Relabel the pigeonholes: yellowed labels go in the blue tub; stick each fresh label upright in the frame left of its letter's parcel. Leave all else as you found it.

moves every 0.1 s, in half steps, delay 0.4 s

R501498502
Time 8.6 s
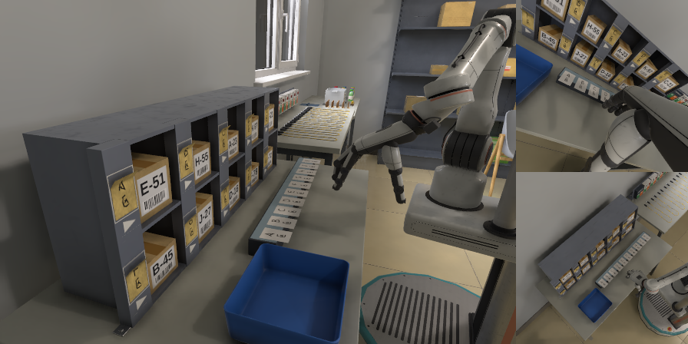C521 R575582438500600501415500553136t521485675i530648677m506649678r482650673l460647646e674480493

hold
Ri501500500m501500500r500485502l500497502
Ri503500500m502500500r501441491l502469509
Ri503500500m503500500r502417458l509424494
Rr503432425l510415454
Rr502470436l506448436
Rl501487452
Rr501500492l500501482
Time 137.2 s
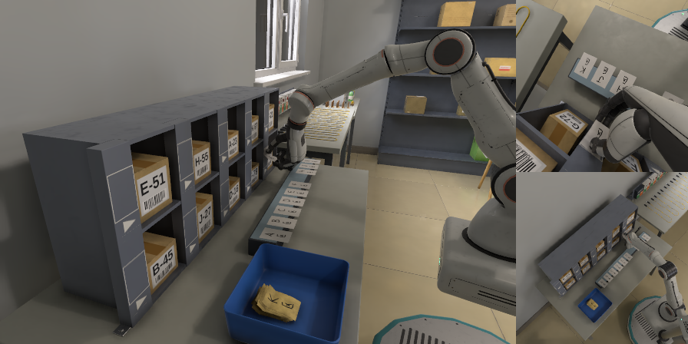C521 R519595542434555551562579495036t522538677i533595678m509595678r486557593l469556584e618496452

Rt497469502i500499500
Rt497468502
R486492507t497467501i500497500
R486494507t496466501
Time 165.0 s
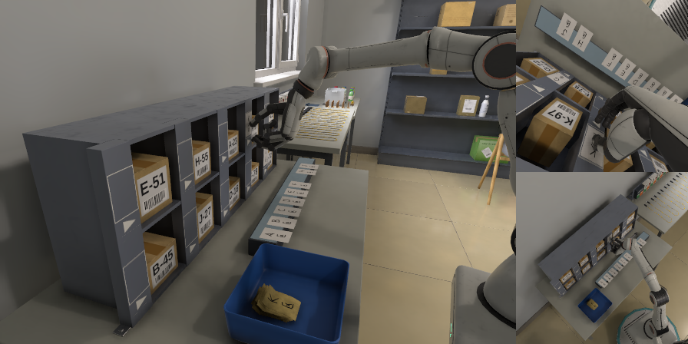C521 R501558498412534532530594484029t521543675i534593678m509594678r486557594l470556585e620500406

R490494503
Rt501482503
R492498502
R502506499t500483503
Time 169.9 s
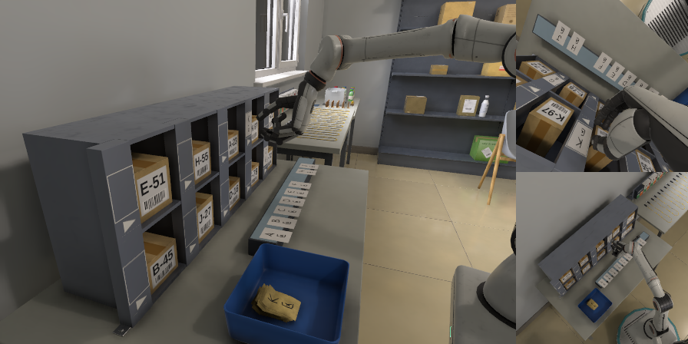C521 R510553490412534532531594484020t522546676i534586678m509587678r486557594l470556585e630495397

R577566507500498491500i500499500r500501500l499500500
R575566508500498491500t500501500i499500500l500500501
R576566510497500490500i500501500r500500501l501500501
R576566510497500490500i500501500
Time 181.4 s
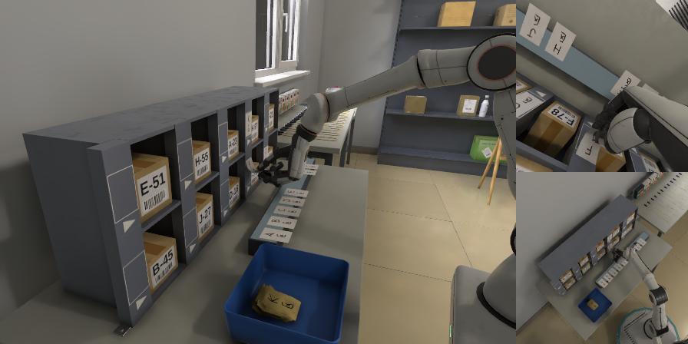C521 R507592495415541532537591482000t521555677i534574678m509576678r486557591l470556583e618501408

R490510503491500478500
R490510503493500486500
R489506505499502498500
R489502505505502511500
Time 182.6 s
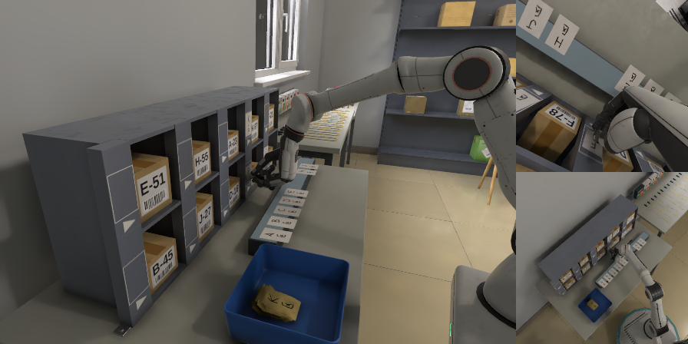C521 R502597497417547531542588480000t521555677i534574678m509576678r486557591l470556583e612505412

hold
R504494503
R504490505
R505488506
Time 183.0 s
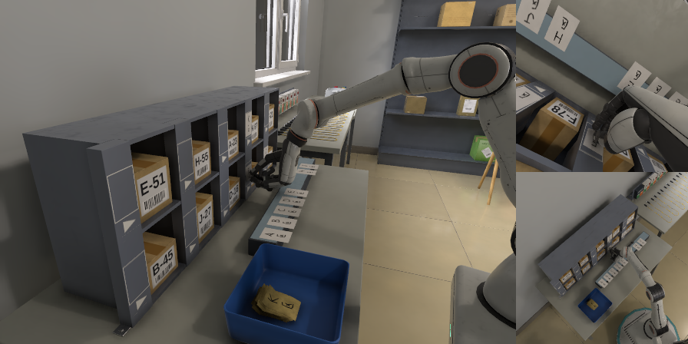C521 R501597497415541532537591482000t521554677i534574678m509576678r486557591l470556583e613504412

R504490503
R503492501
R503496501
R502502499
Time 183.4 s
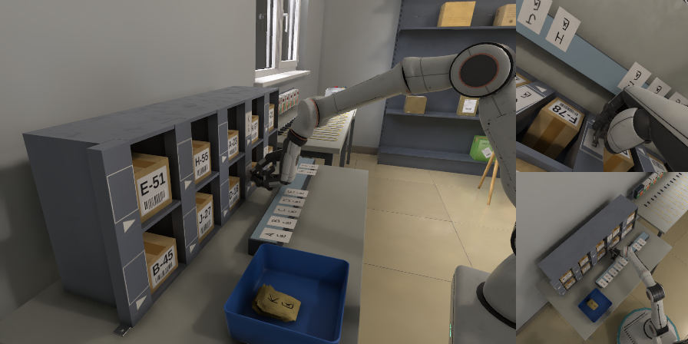C521 R501596498415541532537591482000t521554677i534574678m509576678r486557591l470556583e613504412

R499508498
R499510498
R501510497
R500504496
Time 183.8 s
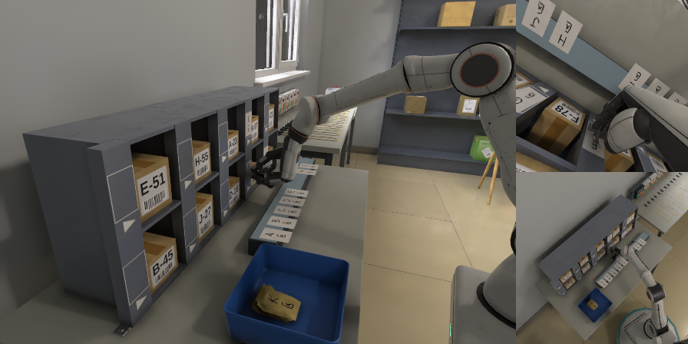C521 R502595498415541532537591482000t521555677i534574678m509576678r486557591l470556583e613504412

R500502496
hold
hold
hold
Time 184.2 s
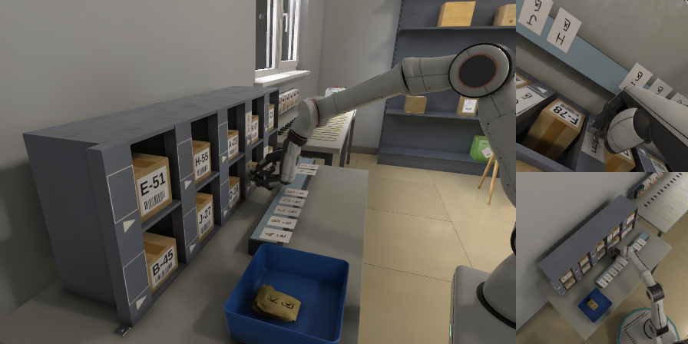C521 R501598498415541532537591482000t521555677i534574678m509576678r486557591l470556583e613505412

R504494498498498496500
R509488496495498489500
R513484494493500481500
R513482494491500478500
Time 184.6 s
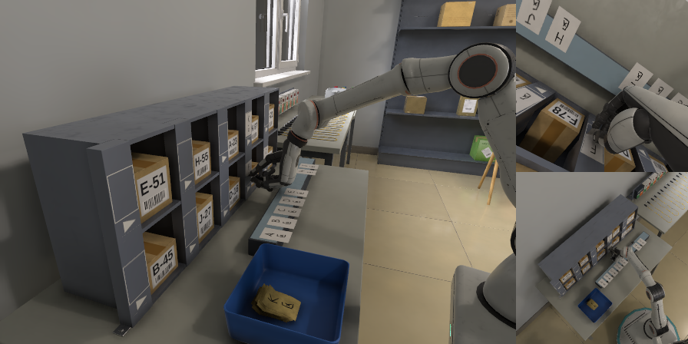C521 R501598498415541532537591482000t522555677i534574678m509576678r486557591l470556583e613505412

R510484493491500476500
R508490494491500478500
R499498498497500493500
R492508502503500507500
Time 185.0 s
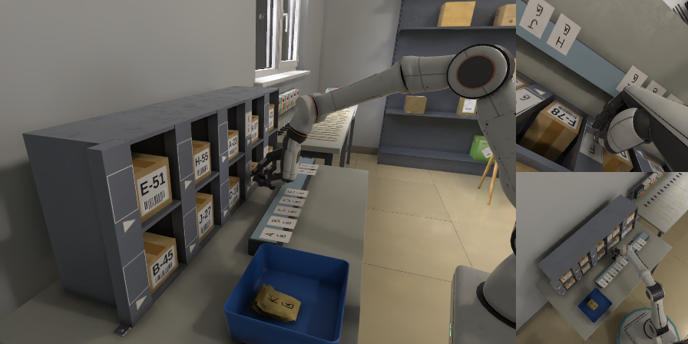C521 R504596497419551530546586479000t522555677i534574678m509576678r486557591l470556583e611506413

R492512502508502516500
R492510502508502521500
R495510503508500521500
R495508503507500519500
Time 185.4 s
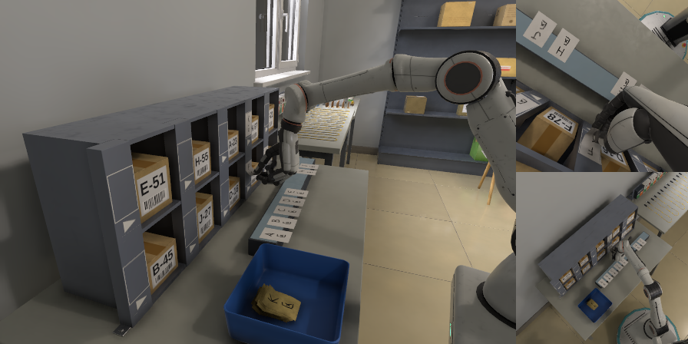C521 R504595497425560528555580475000t522554677i534574678m509576678r486557591l470556583e608508415

R498504501507500514500
R501502502504500509500
hold
R500498500
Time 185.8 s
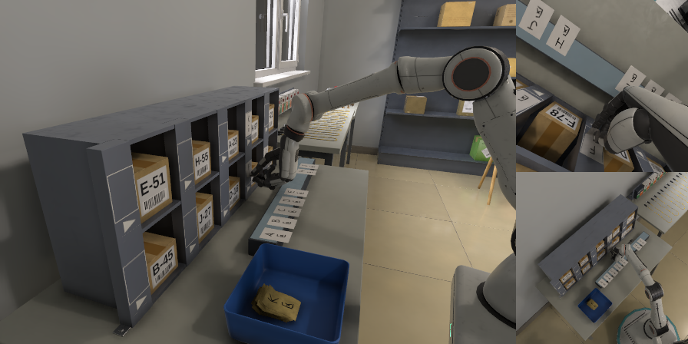C521 R502598497417547531542588480000t522554677i534574678m509576678r486557591l470556583e612505413

hold
hold
R505492497498498496500
R513486494496498491500
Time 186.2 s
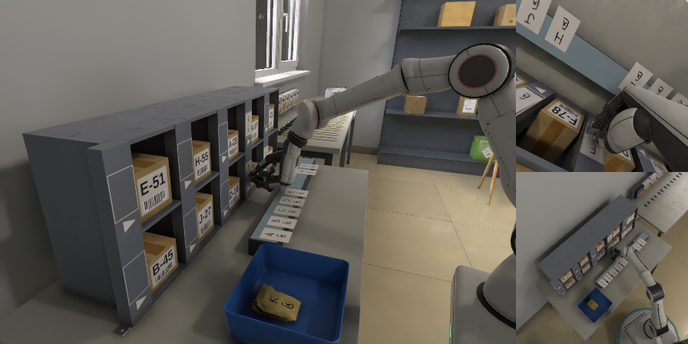C521 R501598498415541532537591482000t522554677i534574678m509576678r486557591l470556583e613505412

R521482492495500485500
R524482491495502485500
R524486491495502489500
R522490491497500493500
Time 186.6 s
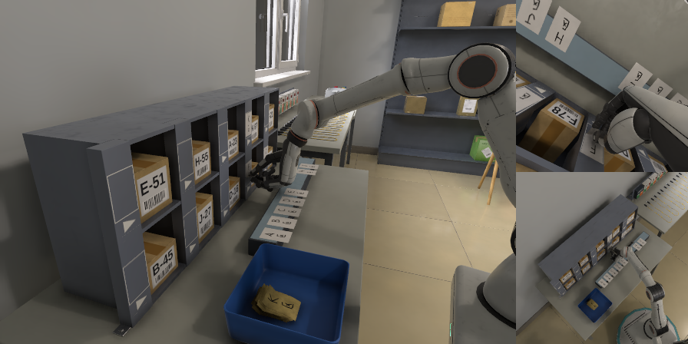C521 R502597497415544531539590481000t522554677i534574678m509576678r486557591l470556583e613505412

R514496493497500495500
R505498497498500496500
R495498503497500495500
R489502505498500492500
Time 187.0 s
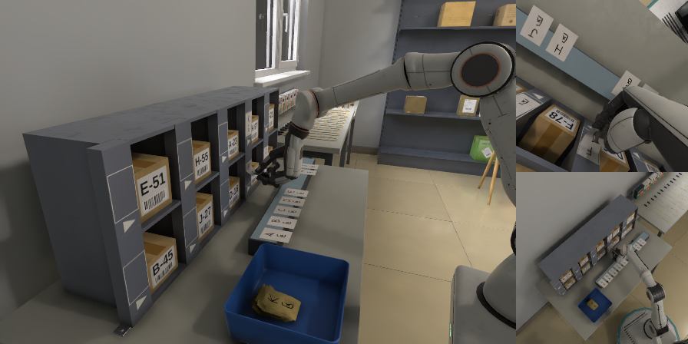C521 R507594496420552530547585478000t521554677i534574678m509576678r486557591l470556583e614504411

R487502504498500492500
R486500502
R488502503501500502500
R491506504502500508500
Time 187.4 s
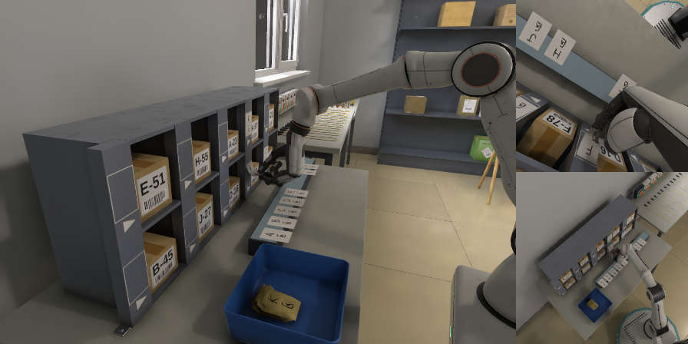C521 R508595496422556529551583476000t522554677i534574678m509576678r486557591l470556583e612505412

R491508504504500513500
R493508503508500516500
R495508503509500518500
R496506502506500517500
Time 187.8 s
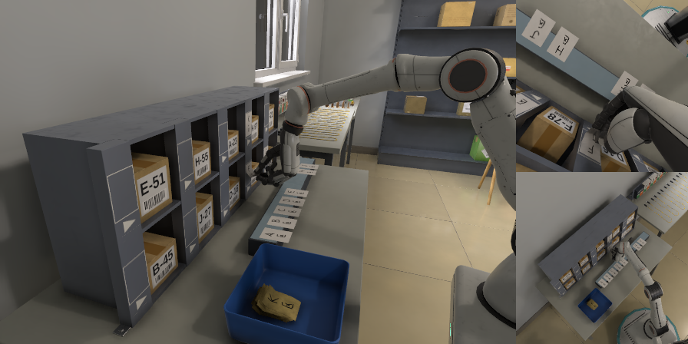C521 R504596496423557529552582476000t522555677i534574678m509576678r486557591l470556583e609507414

R497504504504500513500
R499502503503500507500
R501500502502500504500
R500498500501500502500
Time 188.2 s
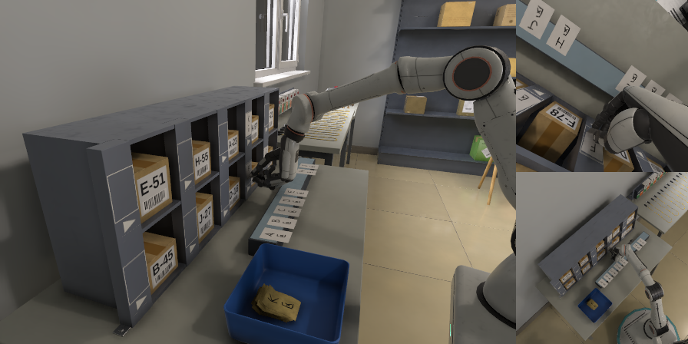C521 R502598497417546531542588480000t522555677i534573678m509576678r486557591l470556583e612505412

hold
hold
R500498500
R497498499
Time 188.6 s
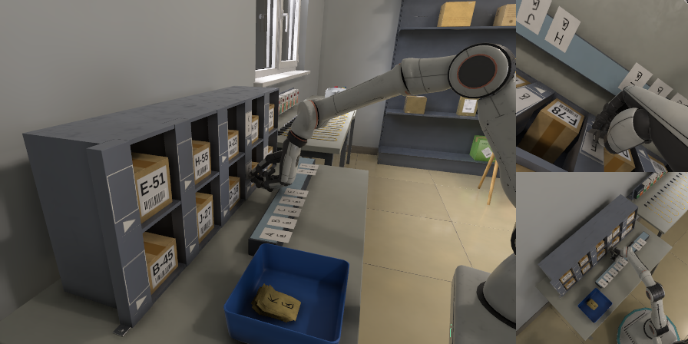C521 R501598498415542532537591481000t521555677i534573677m509576678r486557591l470556583e613505412

R496498500
R494498501
R495498503
R502498499
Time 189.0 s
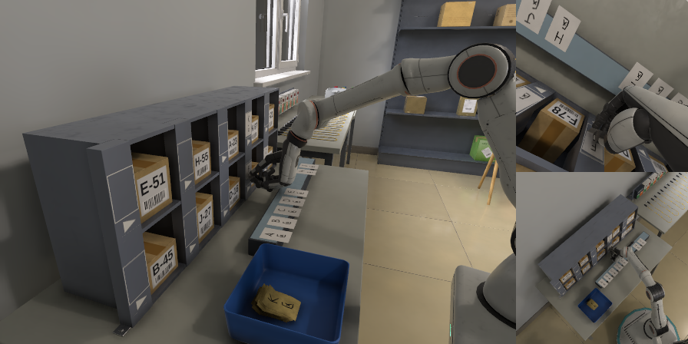C521 R501598498415541532537591482000t522555677i534573678m509576678r486557591l470556583e612505412

hold
hold
hold
hold
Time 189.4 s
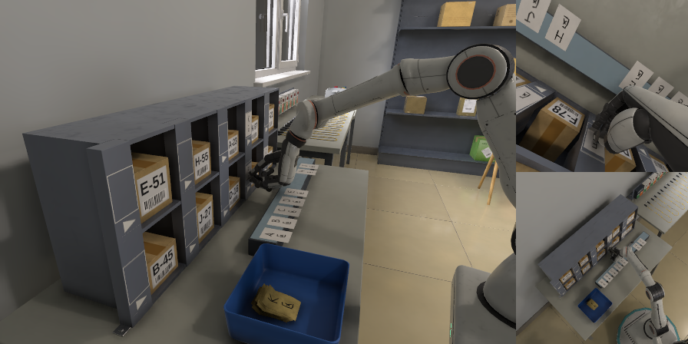C521 R500598498415541532537591481000t522555676i534574678m509576678r486557591l470556583e612505412

hold
R498498501
R494498501
R492498502
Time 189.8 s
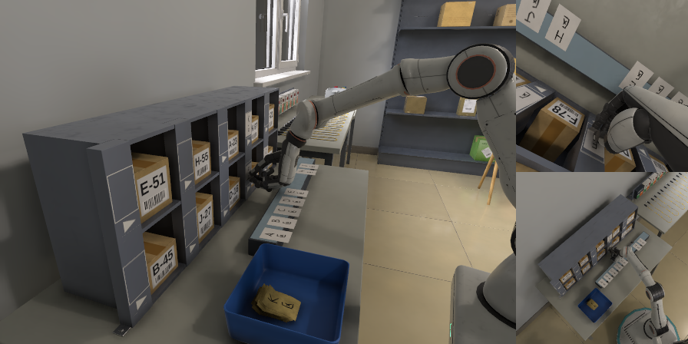C521 R501598498415541532537591482000t522555676i534574678m509576678r486557591l470556583e612505412

R490500503
hold
hold
R492498502
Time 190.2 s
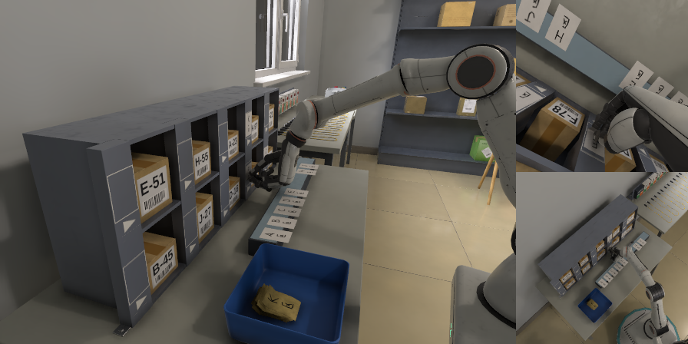C521 R500598498415541532537591481000t522556676i534574678m509576678r486557591l470556583e612505412

R494496501
R496492500
R496490500
R496490502
R498490501
hold
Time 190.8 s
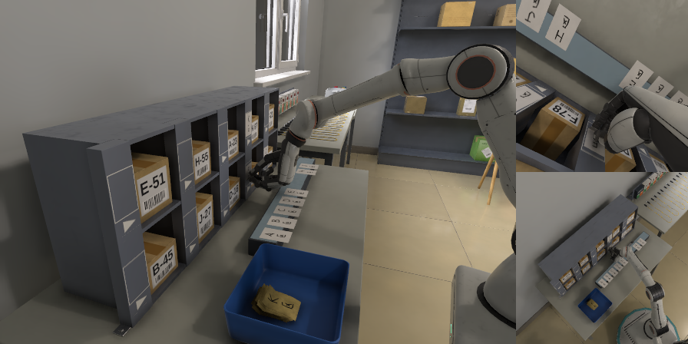C521 R500598498415542532537591481000t522557676i534575678m509577678r486557591l470556583e612505412

hold
hold
R500492500
R504492498
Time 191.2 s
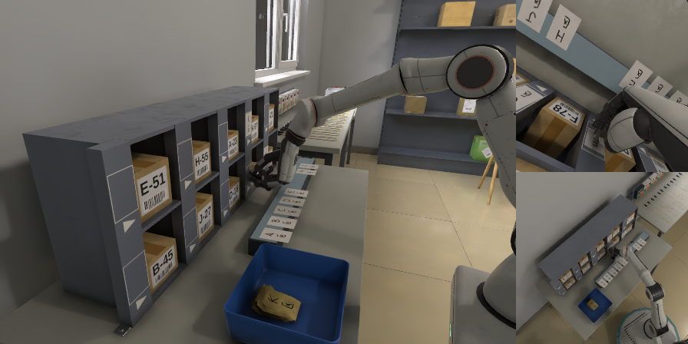C521 R500597498415542532538591481000t522558676i535576679m509578679r486557591l470556583e612505412

R505492497
R507492497
R505496497
Ri499497499
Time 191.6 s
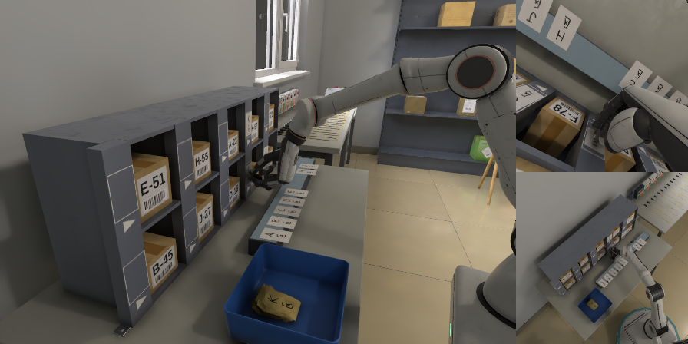C521 R500597498415542532537591481000t522557676i535576679m509578679r486557591l470556583e612505412

hold
Rm500498499
hold
hold
